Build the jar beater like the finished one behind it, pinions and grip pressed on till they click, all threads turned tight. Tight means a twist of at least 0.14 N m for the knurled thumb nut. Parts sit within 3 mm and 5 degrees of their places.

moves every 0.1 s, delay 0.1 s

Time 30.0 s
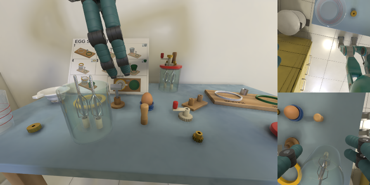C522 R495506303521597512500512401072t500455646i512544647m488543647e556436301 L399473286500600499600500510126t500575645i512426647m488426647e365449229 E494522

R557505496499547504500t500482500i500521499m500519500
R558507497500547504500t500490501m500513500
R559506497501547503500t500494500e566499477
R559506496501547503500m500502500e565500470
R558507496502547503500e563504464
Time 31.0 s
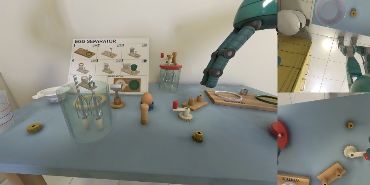C522 R559515297502600491403504522126t500424645i512574646m488574647e622440270 L399473286500600499600500510126t500575645i512426647m488426647e365448229 E494522

R557513495503546499500
R555514496503545499500
R553515496503542498500
R547516496503537497500
R534517497502528498500
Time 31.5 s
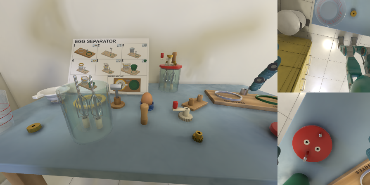C522 R589522295498600498452501588126t500424645i512574646m488574647e636446240 L399473286500600499600500510126t500575645i512426647m488426647e365449229 E494522

R521516499501517499500
R510510500500508499500
hold
hold
R499500500
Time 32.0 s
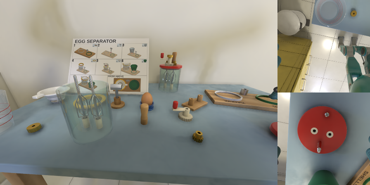C522 R600528294500600500481500598126t500424645i512574646m488574647e637447234 L399473286500600499600500510126t500575645i512426647m488426647e365449229 E494522

hold
hold
R499509499t500505500i500494500m500495500
R498519498
R498524498t500505500m500496500
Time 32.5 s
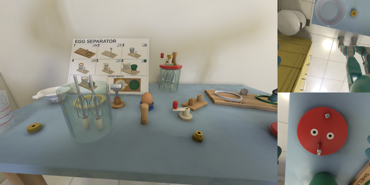C522 R599531293500600500480500598126t500427646i512570647m488571647e637447234 L399473286500600499600500510126t500575645i512426647m488426647e365449229 E494522

R499526498t500502501i500498501
R500525499501500500500t500508502i500494502m500495501
R500522500t500501501i500498501m500499501
R500516500t500506501i500494501m500495501
R500512500t500499498i500500499m500499499
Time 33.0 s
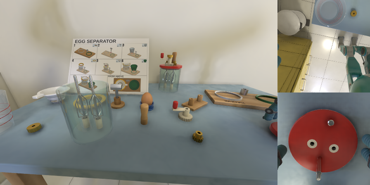C522 R599544293500600500480500598115t500433647i512565648m488566648e637448240 L399473286500600499600500510126t500575645i512426647m488426647e365449229 E494522

R500506500t500508499i500492499m500491499
Rt500508499i500492499m500492499
Rt500505500i500502500m500502500
Rt500504501i500499501m500499501
Rt500510502i500492502m500493502
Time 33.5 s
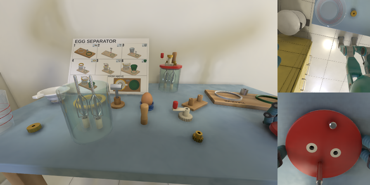C522 R599546293500600500480500598108t500438646i512563647m488563647e637448242 L399473286500600499600500510126t500575645i512426647m488426647e365449229 E494522

Rt500513502i500486502m500486502
R499498500t500513502m500488502
R500496500t500516501i500486501m500486501
R500490500m500487501
R500484500
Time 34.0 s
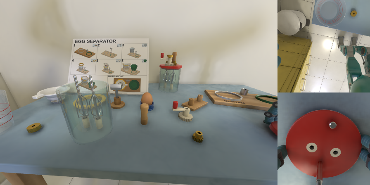C522 R599545293500600500480500598105t500438646i512560647m488560647e637448241 L399473286500600499600500510126t500575645i512426647m488426647e365449229 E494522

R500480500
R500480500
R500487500
hold
hold
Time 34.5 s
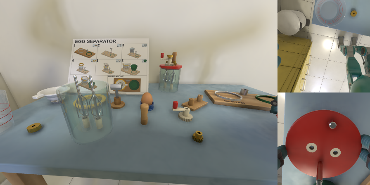C522 R599536293500600500480500598105t500438646i512560647m488560647e637447237 L399473286500600499600500510126t500575645i512426647m488426647e365449229 E494522

hold
R495488501500498500500
R487475501500496500500
R473469502500491500500
R461469504500486500500
R452472505500483500500
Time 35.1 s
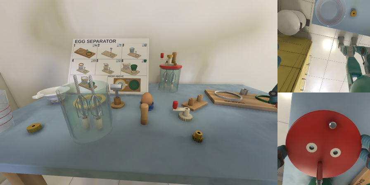C522 R593528293500600501473499596105t500438646i512560647m488560647e637446238 L399473286500600499600500510126t500575645i512426647m488426647e365449229 E494522

R448476505499482500500
R445480505499481500500
R445482506500481500500e475491550
R444484506500481500500
R444485505500481500500
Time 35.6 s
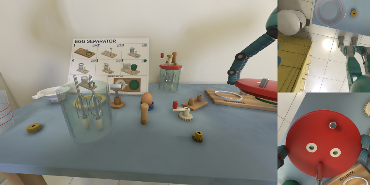C522 R564515297500600500442500582105t500438646i512560647m488560647e628443261 L399473286499600499600501510126t500575645i512426647m488426647e365449229 E494522

R444487505500480501500
R444489505500480501500
R443490506500481501500e453491538
R442490506500480501500
R442490506500480500500
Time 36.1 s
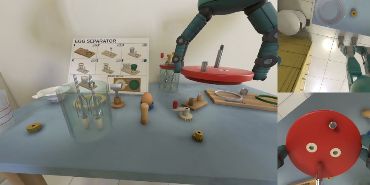C522 R534508300500600500417500555105t500438646i512560647m488560647e606439286 L399473286499600499600501510126t500575645i512426647m488426647e365449229 E494522

R443492505500480500500
R443493505501480501500e447498520
R443494505501480501500e447498515
R443495505500480501500e445500511
R443496506500480501500
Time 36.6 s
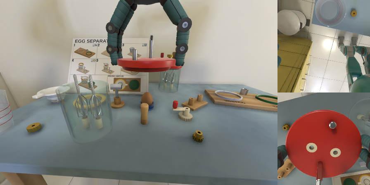C522 R502504304500600500402500520105t500438646i512560647m488560647e576437300 L399473286500600499600501509126t500575645i512426647m488426647e365449229 E494522

R444498506501481501500
R449503505500482500500
R460505504501486500500
R473508502501491501500
R487506501500495501500
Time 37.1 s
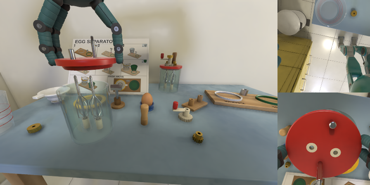C522 R474504307500600500401500486105t500438646i512560647m488560647e548442302 L399474286500600499600501510126t500575645i512426647m488426647e365449229 E494522

hold
hold
hold
R500503499501501501500
R499506499
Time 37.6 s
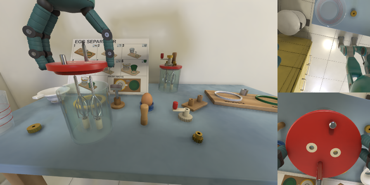C522 R471506307500600500402500481105t500438646i512560647m488560647e545444302 L399473286500600499600500510126t500575645i512426647m488426647e365449229 E494522

R500507499501500500500
R500507499
R500509500e498500500
R500512500
R500514500
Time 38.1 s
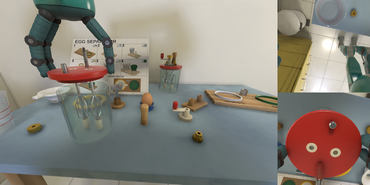C522 R470510307499600501402499482105t500438646i512560647m488560647e545444302 L399473286500600499600500510126t500575645i512426647m488426647e365449229 E494522

R500514500
R500513500
R500509500
R500505500
hold
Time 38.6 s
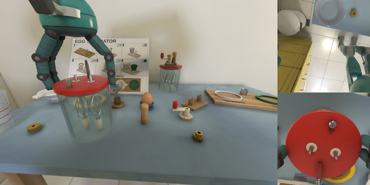C522 R470517307499600501402499482105t500438646i512560647m488560647e545448303 L399473286500600499600500510126t500575645i512426647m488426647e365449229 E494522

hold
Rt500509501i500494501m500494501
Rt500500501i500500501m500500501
Rt500499500i500501500m500501500
R500499500t500498500i500502500m500502500
R500490500t500497500i500503500m500503500
R500480500t500492500i500508500m500508500
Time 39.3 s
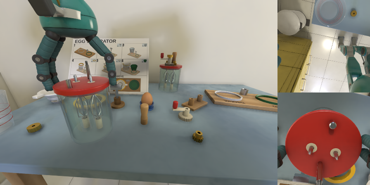C522 R470516307499600501402499482110t500435646i512562647m488563647e545448303 L399473286500600499600500510126t500575645i512426647m488426647e365449229 E494522

R500474500t500492500i500508500
R500473500t500501500i500496499m500496499
R501472501t500516500i500489500m500489500
R503473504t500515500i500489500m500490500e504483495
R511478514t500510500i500489500m500489500e512489498
